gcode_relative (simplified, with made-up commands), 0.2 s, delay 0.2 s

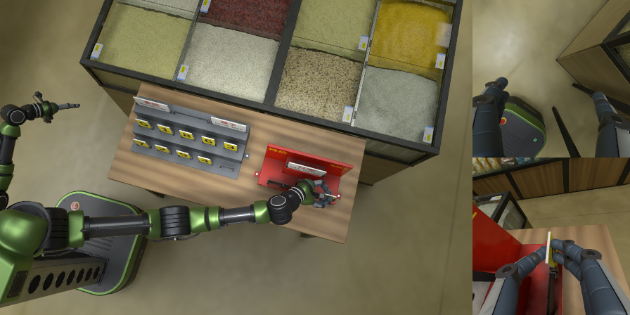R 444 -1010 879, 18 -76 -63, -98 -13 -12, 2, tips 0 -11 145, 12 7 147, -12 8 146. L 530 159 661, 28 -1 -96, 59 -78 18, 126, tips 0 75 145, 12 -74 147, -12 -74 147. Base. Camera 191 -761 2210, 22 8 -97, 27 -96 -1

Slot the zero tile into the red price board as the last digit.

T1 G91 G1 X0.0 Y0.0 Z0.0 A0.0 B0.0 C0.0 S9.5
T1 M100 (thumb) 0.0 -1.2 0.0
T1 M100 (index) 0.0 1.0 -0.1
T1 M100 (middle) 0.0 1.0 -0.1
